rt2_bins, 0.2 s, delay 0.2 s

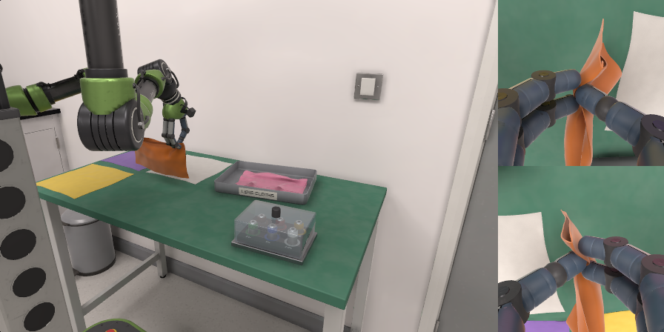R 396 -50 169, 0 0 -100, -100 -4 0, 0, tips 0 -4 142, 12 7 144, -12 7 145. L 376 129 168, -1 0 -100, 100 10 -1, 0, tips 0 5 142, 12 -9 145, -12 -8 145. Base. Camera -320 -807 469, 78 52 -35, 55 -83 0

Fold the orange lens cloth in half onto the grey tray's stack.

0 153 126 128 128 129 127 255 128 128 128 128 128 128 128 128 128 152 125 129 128 129 132 255 128 128 128 128 128 128 128 128 128 128 128 128
